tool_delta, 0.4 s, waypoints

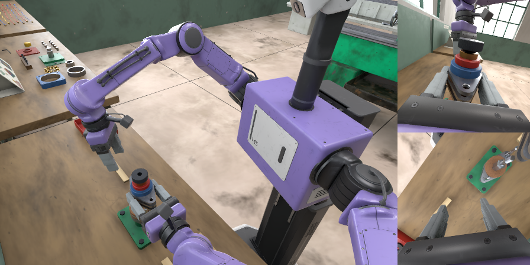R -226 537 548, 21 98 0, 3 -1 -100, 66. L -119 521 410, -64 0 77, 77 0 64, 58. Base. Camera 718, 3 62 79, 100 -4 0

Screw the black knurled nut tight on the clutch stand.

R482477481512479402496 L503503544500501500490 B500500500
